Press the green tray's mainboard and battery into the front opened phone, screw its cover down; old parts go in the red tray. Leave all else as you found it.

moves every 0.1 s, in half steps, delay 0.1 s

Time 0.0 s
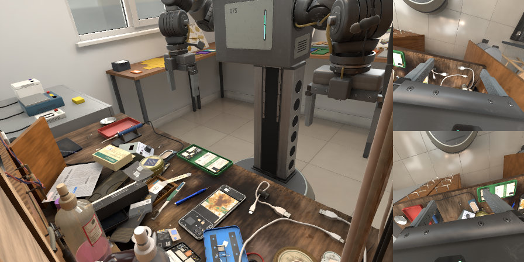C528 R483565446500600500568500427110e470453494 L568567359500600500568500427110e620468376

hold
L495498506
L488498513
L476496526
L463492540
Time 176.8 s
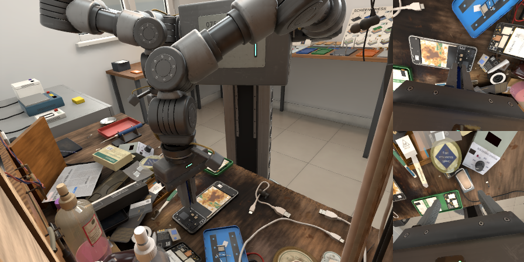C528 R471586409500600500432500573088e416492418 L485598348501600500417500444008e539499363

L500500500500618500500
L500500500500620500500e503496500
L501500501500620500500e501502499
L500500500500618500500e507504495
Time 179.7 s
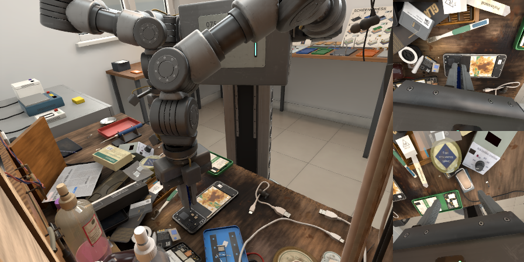C528 R471586409500600500432500573088e416492418 L485598348499600500583501555008e540499363

L500504500500410500500
L500504500500392500500
L500504500501388501500
L500504500501388501500
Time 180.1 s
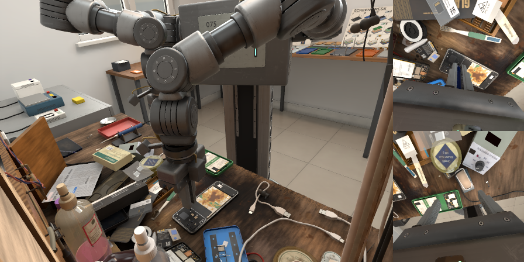C528 R471586409500600500432500573088e416492418 L485598348500600499544501590008e541502361

L500504500500388500500
L500504500500388500500
L500504500500390500500e499514499
L500504500500388500500e500502500
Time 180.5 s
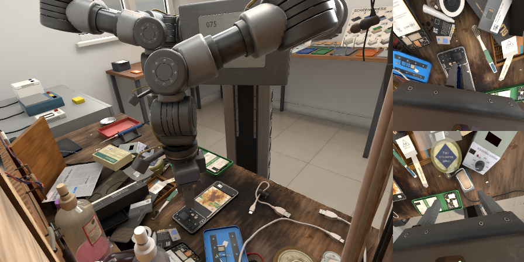C528 R471586409500600500432500573088e416492418 L485598348500600499468501595008e542508359

L500504500500388500500e496506502
L500504500500388500500e500502500
L500504500500394500500e499496501
L501504499500430500500
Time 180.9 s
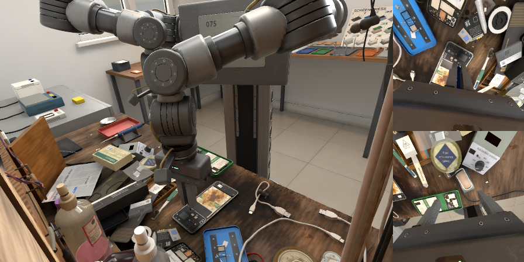C528 R471586409500600500432500573088e416492418 L485598348500600499410500544008e542509359

hold
hold
hold
hold
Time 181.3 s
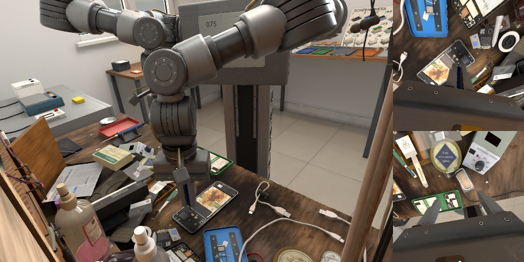C528 R471586409500600500432500573088e416492418 L485598348500600499401500515008e542508359

L500504500500452500500e494502503
L500504500500406500500e496506502
L501504499500382500500e494502503
L501504499500382500500e500502500
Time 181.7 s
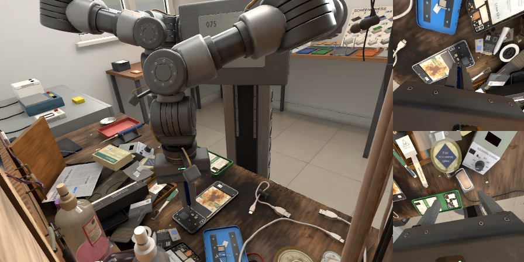C528 R471586409500600500432500573088e416492418 L485598348500600499401500483008e542508359

L503504500501380499500e501506499
L501504501501380499500e500502500
L501504501501382499500e500500500
L500504500500382500500e500502500
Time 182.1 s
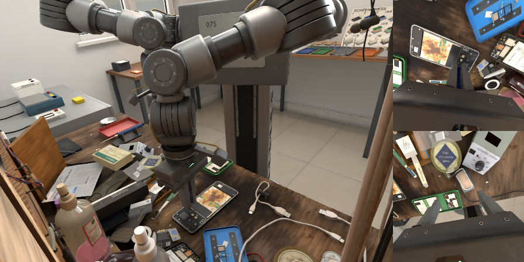C528 R471586409500600500432500573088e416492418 L485598348500600500447500415008e542509359

L500504500500380500500e500502500
L500504500501382499500e500500500
L500504500501380499500e501504499
L501504501500388500500e503510497
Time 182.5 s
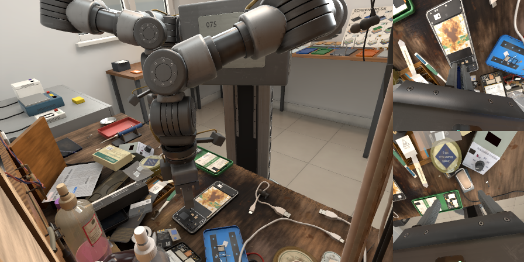C528 R471586409500600500432500573088e416492418 L485598348500600500528500404008e542508359

L501504501500428500500
L503506500500472500500
hold
hold
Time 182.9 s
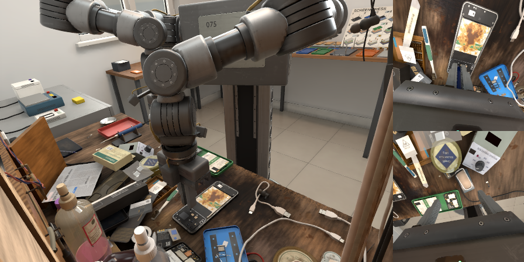C528 R471586409500600500432500573088e416492418 L485598348500600500573500431008e542510359

L500500500501500499500
L500496500501508499500
L500496500500546500500
L500496500500590500500e497472506
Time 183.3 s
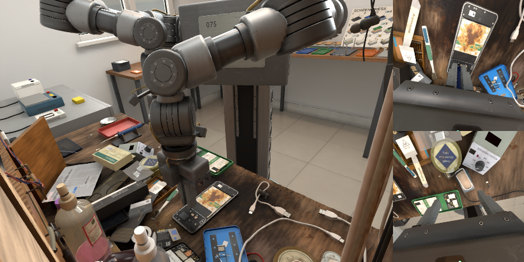C528 R471586409500600500432500573088e416492418 L485598348500600500572500430008e542509359

L501498501500614500500
L500498500500618500500
L500500500500618500500e492468512
L500500500500618500500
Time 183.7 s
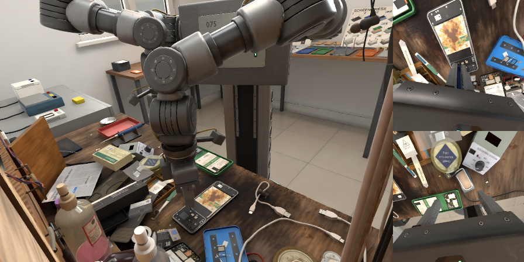C528 R471586409500600500432500573088e416492418 L485598348500600500497500400008e540502361

L500498500500618500500
L500498500500618500500e497486506
L500500500500618500500e499498501
L501502501500618500500e503504497
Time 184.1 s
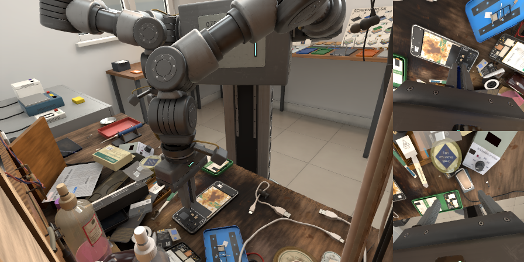C528 R471586409500600500432500573088e416492418 L485597348501600500431500428008e539499363

L500500500500618500500e501502499
L500498500500618500500e501502499
L500500500500618500500e504498498
L500500500500618500500e500498500
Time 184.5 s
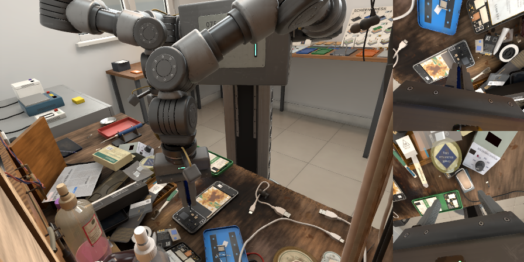C528 R471586409500600500432500573088e416492418 L485597348500600500400500503008e539499363

L500500500500618500500e504498498
L500500500500618500500e501502499
L501500501500620500500e504498498
L500500500500618500500e504498498
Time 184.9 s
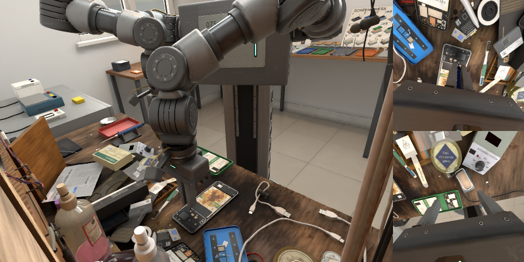C528 R471586409500600500432500573088e416492418 L485598348500600500436500577008e540499363

L500500500500618500500e504498498
L500500500500618500500e501502499
L500500500500620500500e500498500
L500498500500618500500e500498500
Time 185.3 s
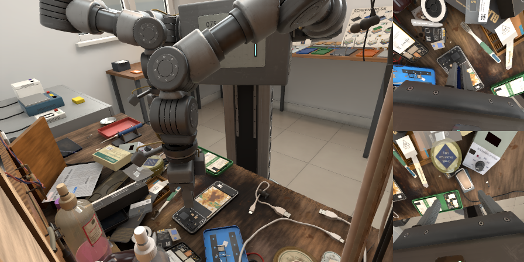C528 R471586409500600500432500573088e416492418 L485598348500600500516501599008e540499362

L500498500500616500500e500500500
L500500500500610500500
L500504500500572500500
L500504500
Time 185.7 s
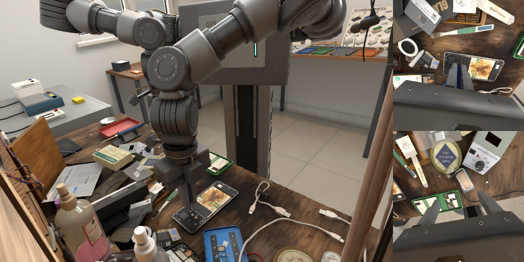C528 R471586409500600500432500573088e416492418 L485598348499600500583501556008e540498363

hold
L500502500
hold
hold
hold
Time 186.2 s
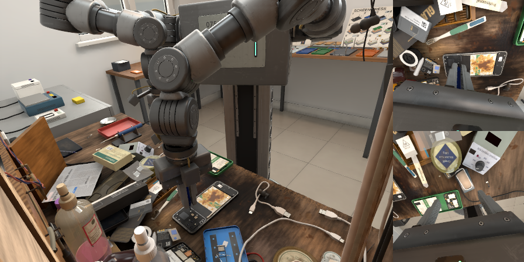C528 R471586409500600500432500573088e416492418 L485598348499600500589501545008e539498363

L500504500500492500500
L500504500500484500500
L500504500500478500500
L500504500500472500500
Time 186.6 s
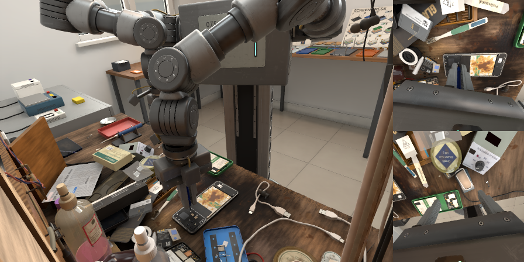C528 R471586409500600500432500573088e416492418 L485598348500600500587501550008e539498363

L500504500500442500500
L500504500501408501500
L500504500501392501500
L500504500500388500500
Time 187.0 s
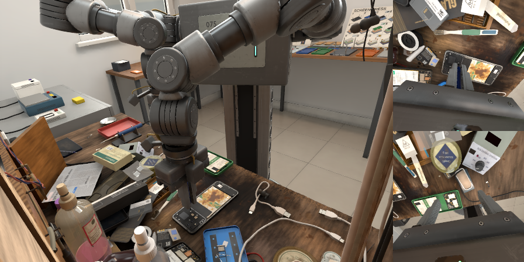C528 R471586409500600500432500573088e416492418 L485598348500600500561501579008e540501362

L500504500500388500500
L500504500500386500500
L500504500500388500500
L500504500500386500500e504516496
